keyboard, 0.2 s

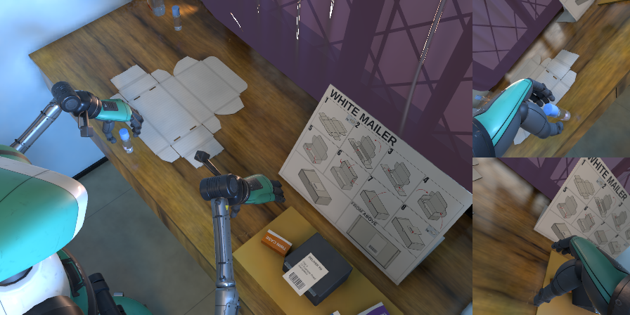R 42 1091 585, 0 100 0, 83 0 56, 96, tips 15 -12 123, 21 106 124, 4 106 125, -13 107 122, -28 104 102. L -307 1110 802, 0 100 -1, -92 -1 -40, 46, tips 15 -15 125, 21 -75 125, 4 -77 125, -12 -78 122, -28 -78 109. Base. Camera 1185, 0 84 55, 100 0 0

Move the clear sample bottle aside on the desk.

L> x7 thumb 0 -2 0 index 0 2 0 middle 0 3 0 ring 0 3 0 little 0 3 0
